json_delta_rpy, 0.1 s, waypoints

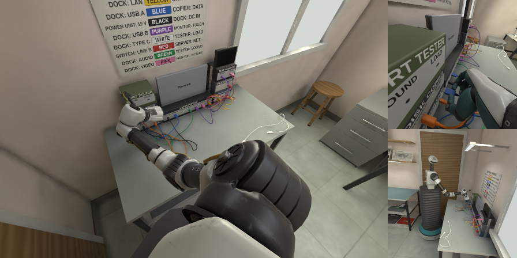R 550 -447 916, 44 -23 -87, -41 -91 4, 5, tips 18 33 107, 18 60 109, 7 45 62, -10 42 56, -22 42 51. Base. Head -56 48. Camera 42 -69 1496, 36 -55 -75, -83 -56 1

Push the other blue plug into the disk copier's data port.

{"arm": {"position": {"x": 0.5, "y": -0.5, "z": -0.9}, "rotation": {"roll": -0.1, "pitch": 0.0, "yaw": -0.5}, "grip": 0.00, "thumb": {"thumb_x": 1.7, "thumb_y": 20.4, "thumb_z": -12.8}, "index": {"index_x": 4.1, "index_y": -19.9, "index_z": -13.9}, "middle": {"middle_x": 0.0, "middle_y": -0.8, "middle_z": 0.6}, "ring": {"ring_x": -0.2, "ring_y": 0.3, "ring_z": -0.4}, "little": {"little_x": 0.7, "little_y": -0.9, "little_z": 0.8}}, "base": {"forward": -0.2, "left": -0.2, "turn_left": 0.0}, "head": {"pan": 0.4, "tilt": 0.0}}
